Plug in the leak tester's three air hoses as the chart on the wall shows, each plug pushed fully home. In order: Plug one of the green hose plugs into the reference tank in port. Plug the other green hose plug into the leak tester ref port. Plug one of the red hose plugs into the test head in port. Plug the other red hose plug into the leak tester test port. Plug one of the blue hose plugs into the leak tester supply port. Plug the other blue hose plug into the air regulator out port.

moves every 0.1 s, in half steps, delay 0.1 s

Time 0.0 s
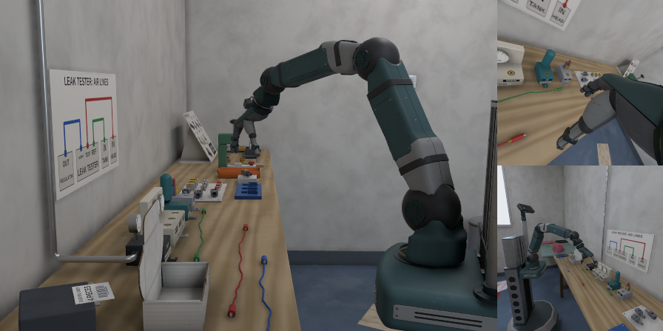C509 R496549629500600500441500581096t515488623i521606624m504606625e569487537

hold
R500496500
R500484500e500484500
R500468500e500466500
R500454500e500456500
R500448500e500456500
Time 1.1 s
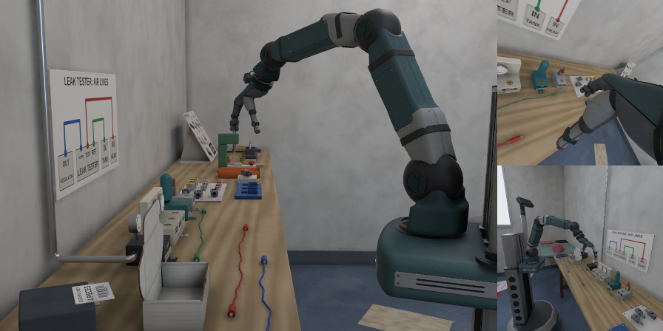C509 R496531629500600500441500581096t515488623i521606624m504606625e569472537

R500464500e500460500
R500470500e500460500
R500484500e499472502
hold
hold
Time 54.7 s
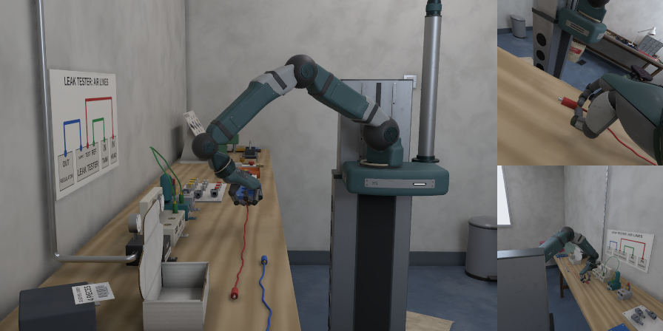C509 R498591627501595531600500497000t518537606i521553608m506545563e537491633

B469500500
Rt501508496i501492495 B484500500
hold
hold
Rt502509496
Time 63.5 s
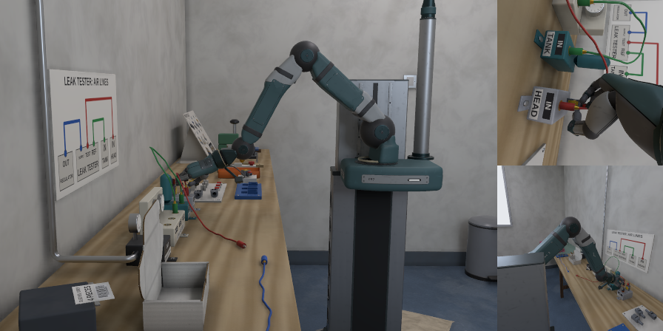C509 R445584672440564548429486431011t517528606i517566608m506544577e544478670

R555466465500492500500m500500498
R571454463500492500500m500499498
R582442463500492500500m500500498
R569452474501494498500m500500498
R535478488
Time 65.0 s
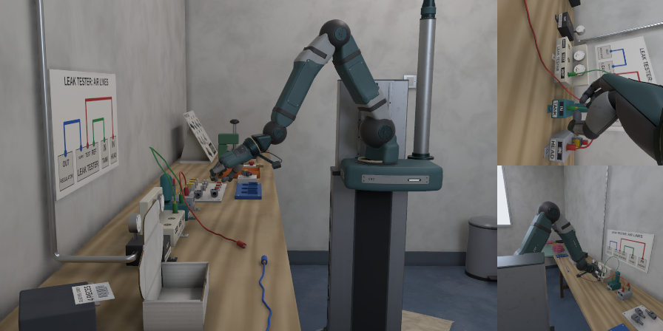C509 R475576639448581526434481427010t517529606i518565608m506543574e566463662

R527506384471504471500
R523506383472508469500
R519506381473510468500
R519508381475514467500
R519512381475516467500
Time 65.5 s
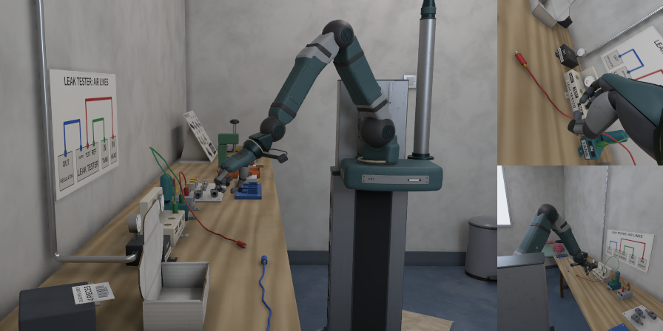C509 R483579608474596505425483436010t517529606i518565608m506543574e566464653

R518524387479516469500
R518542395483516469500
R516554414488516474500
R512560444491512483500
R508548470495506492500
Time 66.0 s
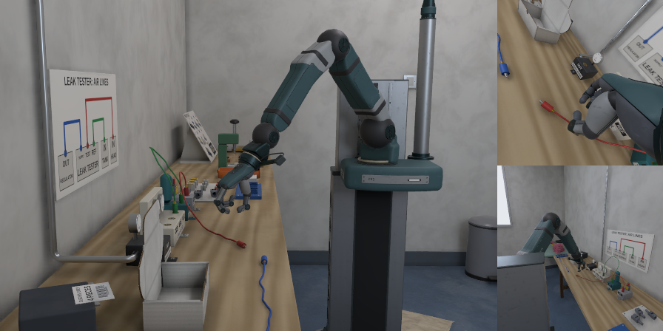C509 R489589578505599489412499452010t517529606i518565608m506543574e558476637

R504522489
hold
hold
R500500500500500500500
R503512499
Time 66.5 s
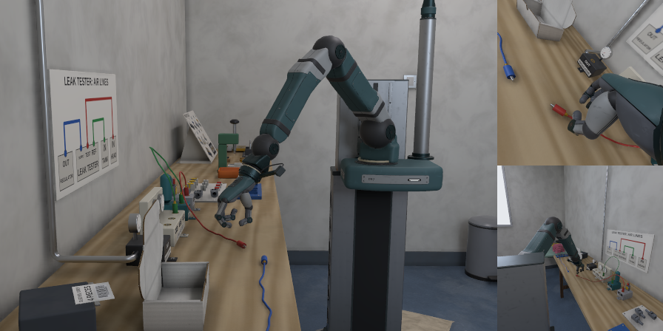C509 R490594576506599488412500453010t517529606i518565608m506543574e557477635

R505532499
R505544499
R504542498
R504534498
R502524497
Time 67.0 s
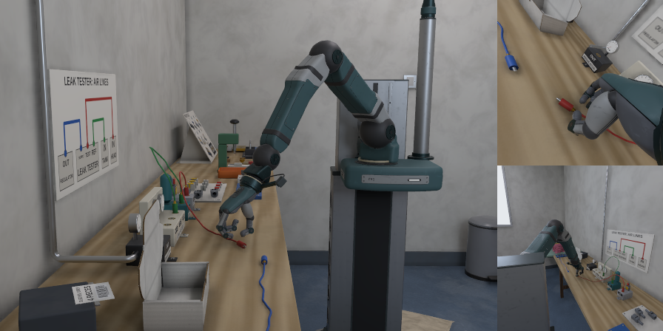C509 R491603575507599488412500453010t517529606i518565608m506543574e554483632

R501516498500500500500
hold
hold
hold
Rt500505500i500495500
hold
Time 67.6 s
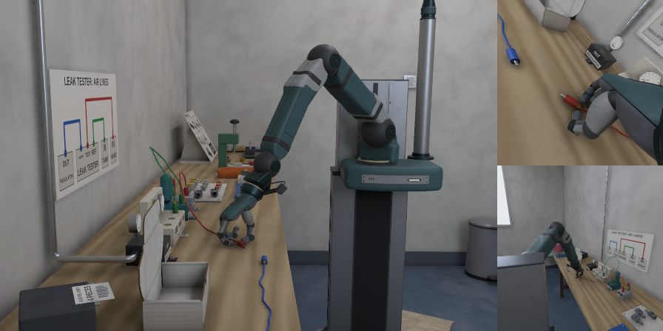C509 R491606575507599488412500453010t517529606i518565608m506543574e553484631

Ri500495500
Ri500495500
Rt500501500i500495500
Rt500497500i501495500
Rt500496500i501495500
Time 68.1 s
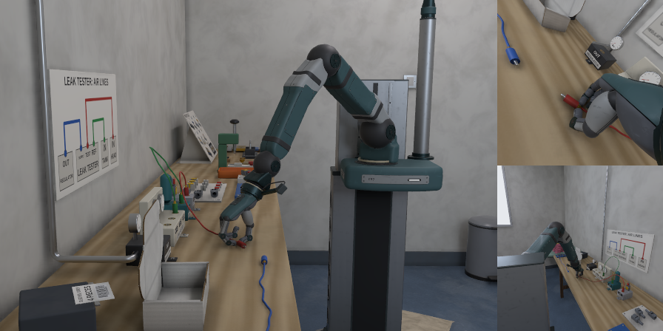C509 R491606575507599488412500453001t517534606i518558608m506543574e553484631

Ri501495500
Rt500502499i500499499
Rt500504500i500498499
Rt500505500
Rt500499500i500500501
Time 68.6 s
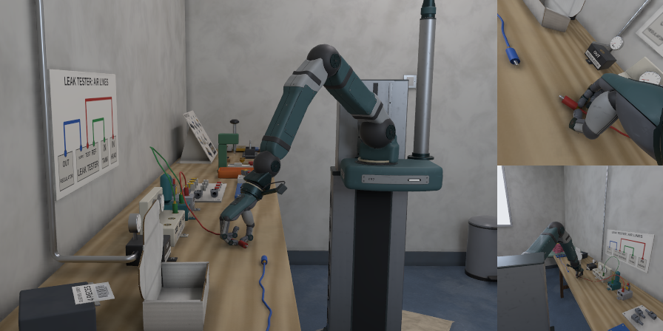C509 R491606575507599488412500453000t517534606i519553608m506543574e553484631

Rt501502499i501497499m500500499
Rt501505498i501495497m500500497
Rt501506497i501494496
Rt501506498m500500497
Ri501494497m500500497
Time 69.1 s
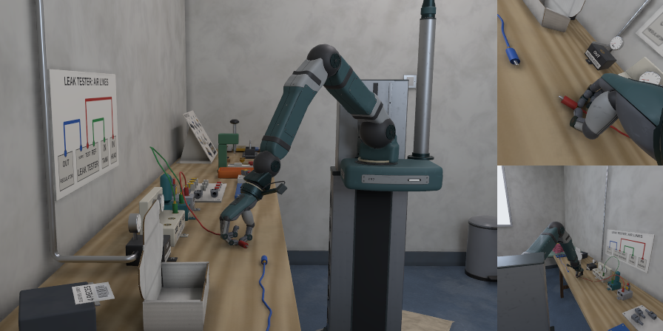C509 R491606575507599488412500453000t518535606i519552607m506543571e553484631

Rm500500497
Rm500500497
Rm500500497
hold
R500484500501498503500t501508496i501492495m500500497
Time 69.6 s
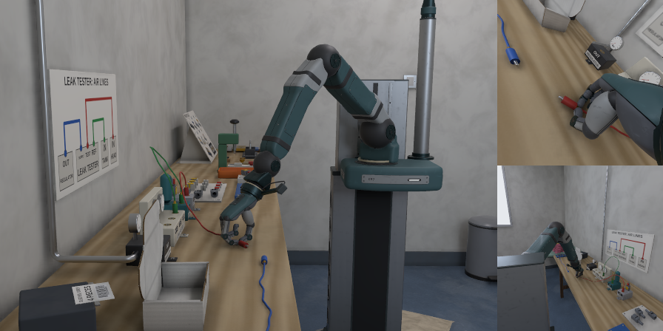C509 R491606575507599488412500453000t518535606i520551608m507544567e553484631

R500456500501496503500t501509496m500500497
R501424503503490511500i501491495
R502396508507478520500t501509496m500501498
R498388515511468532500
R492394518515462541500t501510495m500501499
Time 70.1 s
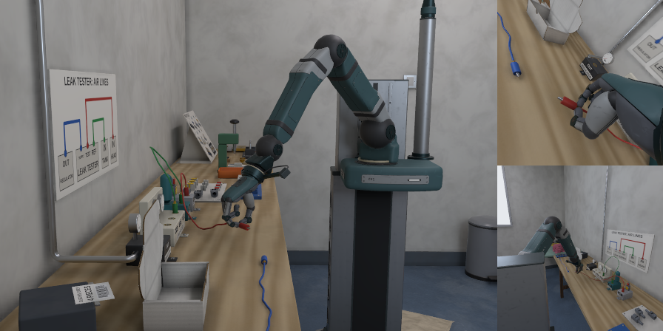C509 R491590576499600490417494445000t518535606i520551608m507544563e560475637

R482414519520460549500
R472436520522462553500
R463454522524464554500
R459466522527468556500
R455472525529472557500
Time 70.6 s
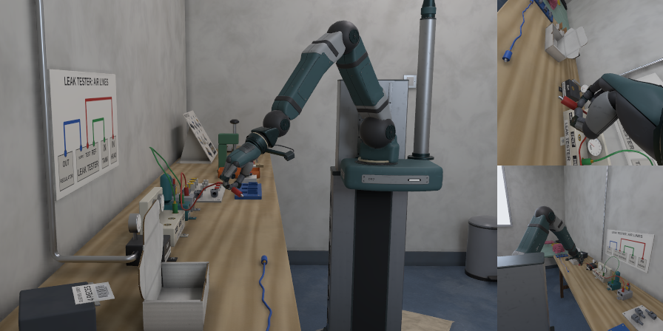C509 R484568582456590500450475417000t517536606i519551608m507545563e569465646

R452480525532476556500
R443488526534480557500
R430496528535484558500
R416508527535490555500
R407522528531496546500
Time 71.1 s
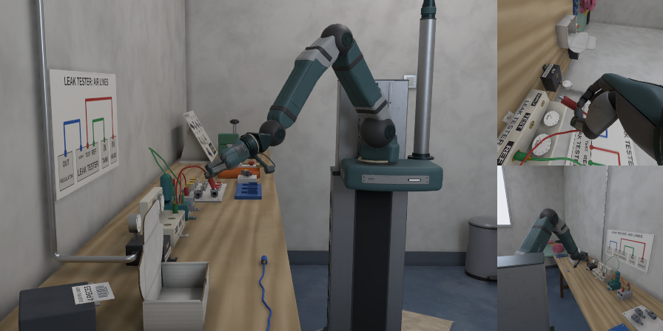C509 R467562588415552508482485403000t517536606i519551608m507545563e563469645

R410530523524500535500
R427530517514504520500
R454522510507502509500
R481510505502502504500
hold
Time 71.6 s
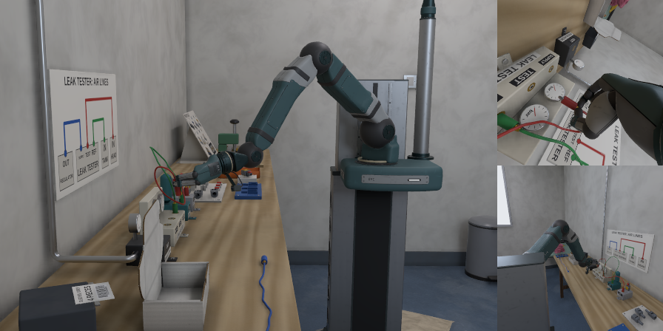C509 R446567594404525515484499401000t517536606i519551608m507545563e548482641

hold
hold
R492532502494500510500
R484562504491502520500
R485564502494502515500
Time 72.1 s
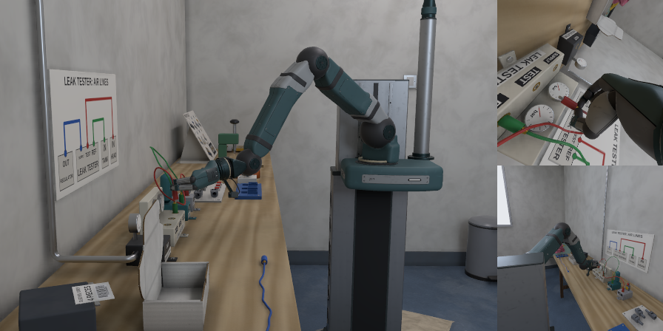C509 R445572594403520515484495401000t517536606i519551608m507545563e546485640

R495546501498500508500
R502522501
hold
hold
hold
R502502501
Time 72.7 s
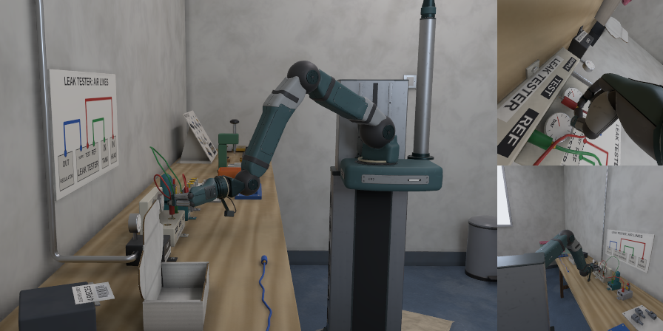C509 R443580594402515515484493402000t517536606i519551608m507545563e539495637

R503504502
R502504501
R500504500
R500504500
R500504500499500497500
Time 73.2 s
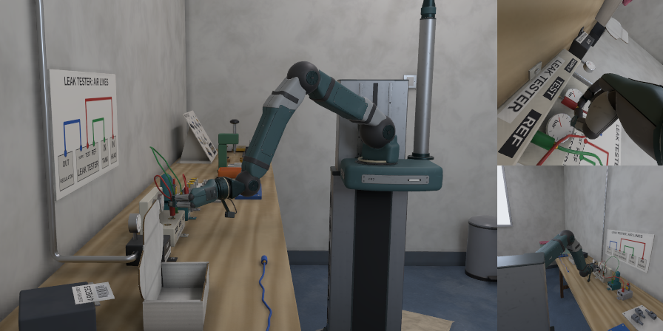C509 R443581595402515515484493402000t517536606i519551608m507545563e539496637

R499504502494502483500
R496504502492504467500
R496504502491508457500
R496504502489510452500
R495504501488512449500
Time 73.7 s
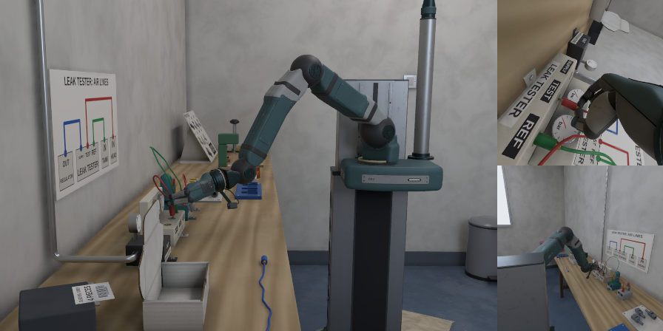C509 R443582595410540517478491403000t516536606i519551608m507545563e542491639

R497504501489514452500
R500506500492510470500
R500506500497504489500
hold
hold
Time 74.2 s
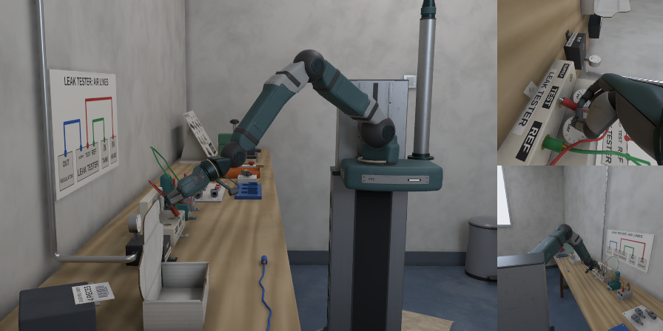C509 R443584596426564521467493406000t516536606i519551608m507545563e544487641

hold
R503488499503494518500
R504478498509488540500
R504478498513486549500
R504488498514488550500
